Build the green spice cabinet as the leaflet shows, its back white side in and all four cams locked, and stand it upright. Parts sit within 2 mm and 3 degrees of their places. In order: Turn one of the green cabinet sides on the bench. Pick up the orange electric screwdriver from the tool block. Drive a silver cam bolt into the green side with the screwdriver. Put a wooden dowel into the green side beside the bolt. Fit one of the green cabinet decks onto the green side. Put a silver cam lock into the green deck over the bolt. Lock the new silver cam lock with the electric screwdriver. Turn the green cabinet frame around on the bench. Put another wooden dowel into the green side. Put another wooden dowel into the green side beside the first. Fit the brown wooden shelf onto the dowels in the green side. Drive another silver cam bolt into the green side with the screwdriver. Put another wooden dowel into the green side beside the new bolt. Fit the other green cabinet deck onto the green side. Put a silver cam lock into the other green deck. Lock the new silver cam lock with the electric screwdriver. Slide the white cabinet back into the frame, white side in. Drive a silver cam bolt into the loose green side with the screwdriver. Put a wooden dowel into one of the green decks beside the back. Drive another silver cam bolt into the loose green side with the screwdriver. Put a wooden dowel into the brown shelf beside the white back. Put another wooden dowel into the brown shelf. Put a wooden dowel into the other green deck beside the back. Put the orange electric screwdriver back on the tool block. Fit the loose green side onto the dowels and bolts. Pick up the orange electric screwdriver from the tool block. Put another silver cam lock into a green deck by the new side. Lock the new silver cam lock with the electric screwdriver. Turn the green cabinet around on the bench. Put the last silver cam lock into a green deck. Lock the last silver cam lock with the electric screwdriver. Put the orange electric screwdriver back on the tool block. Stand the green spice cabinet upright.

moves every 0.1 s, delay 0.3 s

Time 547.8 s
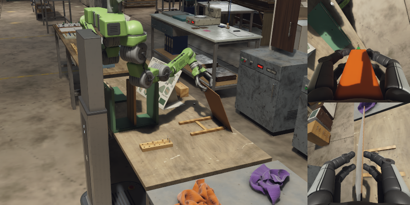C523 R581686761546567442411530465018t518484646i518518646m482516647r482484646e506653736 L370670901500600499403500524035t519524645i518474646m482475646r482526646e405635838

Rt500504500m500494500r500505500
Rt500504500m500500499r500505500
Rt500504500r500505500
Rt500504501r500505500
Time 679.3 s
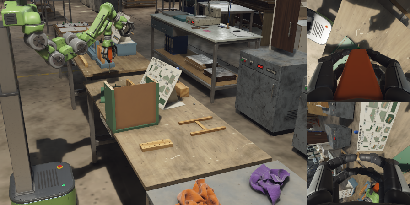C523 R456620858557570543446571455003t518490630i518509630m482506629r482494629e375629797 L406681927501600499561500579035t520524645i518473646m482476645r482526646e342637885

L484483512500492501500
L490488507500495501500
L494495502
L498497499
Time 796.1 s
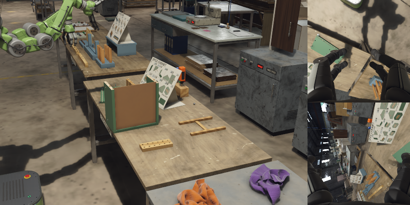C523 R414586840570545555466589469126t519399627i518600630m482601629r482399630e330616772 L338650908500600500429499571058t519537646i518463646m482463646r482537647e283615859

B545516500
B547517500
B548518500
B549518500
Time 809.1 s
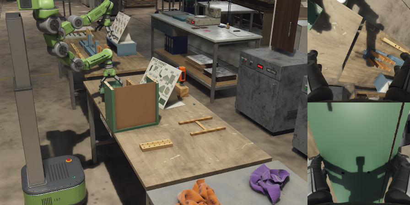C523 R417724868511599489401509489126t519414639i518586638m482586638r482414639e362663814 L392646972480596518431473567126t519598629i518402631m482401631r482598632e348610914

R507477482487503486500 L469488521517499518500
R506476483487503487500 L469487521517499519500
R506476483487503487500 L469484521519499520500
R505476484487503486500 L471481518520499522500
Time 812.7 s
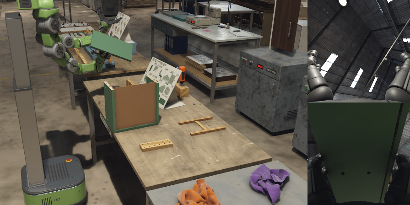C523 R419638848545423455499550414126t518415639i518586638m482586638r482414639e354664812 L412593934537411472586544473126t519599628i518401631m482400631r482600630e331644900

hold
R499498498 L499498498
Rm500447511r500549511
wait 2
R495493502495499494500 L499524490509501507500
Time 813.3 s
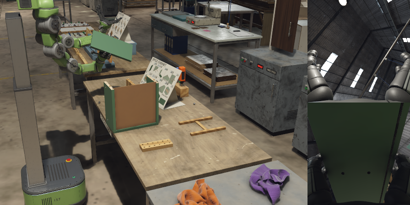C523 R419638848545423455499550414126t518415639i518586638m482586638r482414639e354664812 L411593934537411472586544473126t519599628i518401631m482400631r482600630e330644900

R492489508489497488500 L498549484517501515500
R491490511487497487500 L494559484518502518500
R490491511487497487500 L492559486516504518500
R489492512487496487500 L490559488514504518500
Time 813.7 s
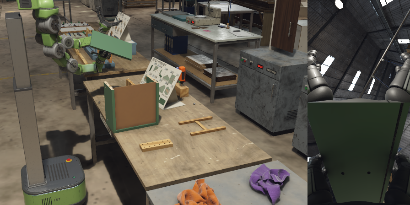C523 R417636850541418460503545411126t518415639i518586638m482586638r482414638e354664812 L412601931543417464582552477126t519599628i518401631m482400631r482600630e329645900

R490494512487496487500 L489559489512504519500
R490496512486497487500 L488556490510504518500
R490497513486497488500 L487552491509504517500
R491498513487496488500 L485550492508505517500
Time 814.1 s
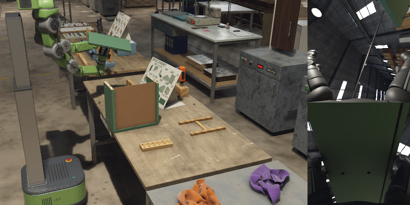C523 R413633857526406480516524404126t518414639i518586638m482586638r482414638e355665809 L409628926560441446563576488126t519599628i518401631m482400631r482600630e323652900

R491500513487496488500 L483549492506505518500e492505499
R490502513486496488500 L480550492505504519500e491504497
R490504513486495489500 L478551492504504519500
R490506513486495489500 L477550492503504519500
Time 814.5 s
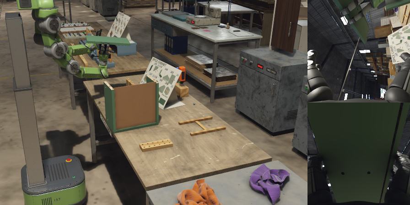C523 R408633864509400502524500403126t518414639i518586638m482586638r482414638e357666807 L403652922569466437541591495126t519599628i518401631m482400631r482600630e318656899

R491507513486496489500 L477548492503504519500
R491509514486496489500 L482537494503503515500
R491511514485495489500 L489524496502502509500
R491512514485495489500 L495511497501501505500
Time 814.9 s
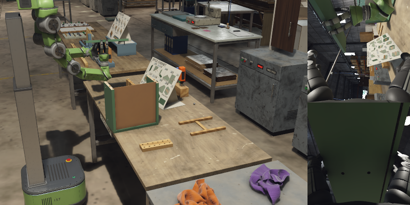C523 R404636871492403524529475408126t518414639i518586638m482586638r482414638e359666806 L394675919572489432512599497126t519599628i518401631m482400631r482600630e314659897

R491512514486495489500 L498502498
R491513513486495489500
R491515512485495490500
R492517511485496490500
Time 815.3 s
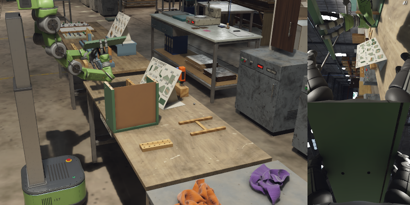C523 R400643879474414544529450418126t518414639i518586639m482586638r482414638e362666805 L390685918572500430500600499126t519599628i518401631m482400631r482600630e312661896

R493517511485496490500
R494519510485495490500
R494520509485495490500
R494522508485495491500
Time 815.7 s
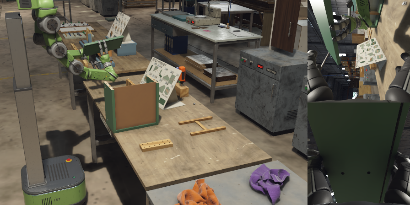C523 R396651885459431559526429435126t519414639i518586639m482586638r482414638e365665804 L390685918571500430500600499126t519599628i518401631m482400631r482600630e312661896

R495523508484495491500
R495524507484496491500
R495524507484496491500
R496524507485495491500
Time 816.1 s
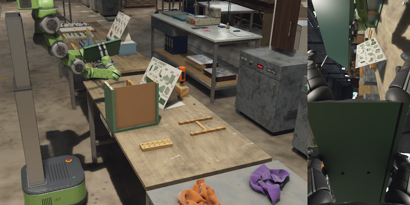C523 R393662890446453569520413456126t519414639i518586639m482586639r482414638e368664804 L390685918571500430500600499126t519599628i518401631m482400631r482600630e312661896

R496524507485495491500
R496524506485496491500
R496522506486496492500
R496516504489497494500
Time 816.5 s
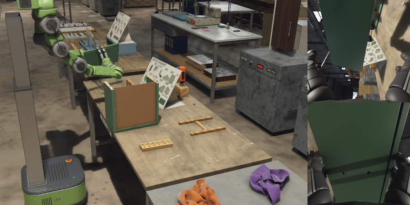C523 R391675894436478574510403479126t519414639i518586639m482586639r482414638e371662806 L390685918571500430500600499126t519599628i518401631m482400631r482600630e312661896

R497509502493498496500
R498503500497499497500
hold
hold
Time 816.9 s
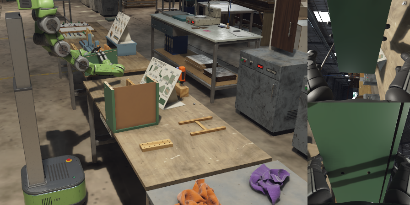C523 R390685896431498573501400499126t519414639i518585639m482586639r482414638e374660808 L390685918571500430500600499126t519599628i518401631m482400631r482600630e312661896

hold
hold
Rt500536510i500449511m500448511r500549511
L500499499
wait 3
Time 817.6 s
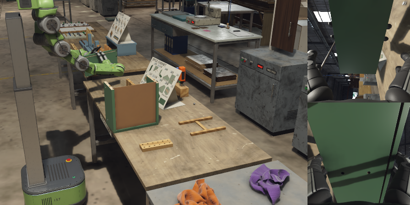C523 R390685897431501572500400501126t519414639i518586639m482586639r482414638e374660809 L390685918571500430500600499126t519599628i518401631m482400631r482600630e312661896

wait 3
L503500495
L507500491500501499500
L512499486500502499500
L517498482501502499500
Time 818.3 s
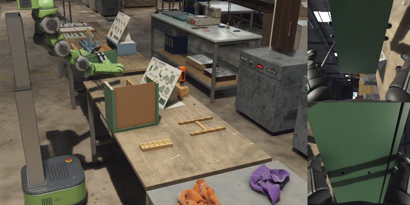C523 R390685897431501572500400501126t519414639i518586639m482586639r482414638e374660809 L390685918571500430500600499126t519599628i518401631m482400631r482600630e312661897

L517499481
L515499483500501499500
L512499486
L509499488
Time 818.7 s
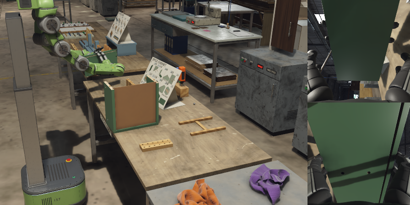C523 R390685897431501572500400501126t519414639i518586639m482586639r482414638e374660809 L397685912569499428501600500126t519599628i518401631m482400631r482600630e314661895

L506499490
L505499492
hold
L500499498
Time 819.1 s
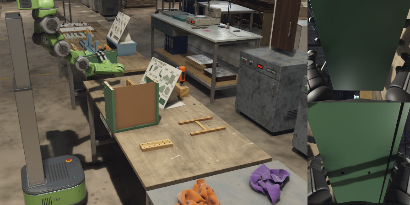C523 R390685897431501572500400501126t519414639i518586639m482586639r482414638e374660809 L402685907569498427502600500126t519599628i518401631m482400631r482600630e315661893

R499498499
Lt500494506i500506504m500506504r500494504
Lt500488510i500512508m500512507r500488508
Lt500488510i500513508m500512508r500487508
Lt500488509i500510507m500511507r500489507
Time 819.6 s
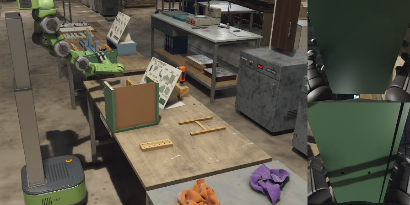C523 R390685897431501572500400501126t519414639i518586639m482586639r482414638e374660809 L403685905569498428502600499126t519599629i518401631m482401631r482600630e315661893

Lt500501500i500503502m500504503r500499500
Lt500490504i500520509m500518508r500481509
Lt500477508i500541513m500538512r500461513
Lt500466511i500555512m500553512r500444513
